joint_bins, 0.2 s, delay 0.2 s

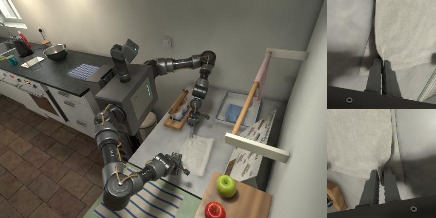R joints 91 53 -116 127 -36 -2 -23, 400 -177 26, 1 57 -82, -1 -82 -57, 10. L joints 93 29 -118 124 -30 -10 -7, 403 45 26, -1 -57 -82, -1 -82 57, 4. Torso joints 671. Base. Camera 701 -749 1026, -38 65 -66, 91 39 -14

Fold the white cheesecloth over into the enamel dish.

128 128 128 128 128 128 128 25 128 128 128 128 128 128 128 26 128 128 128 128
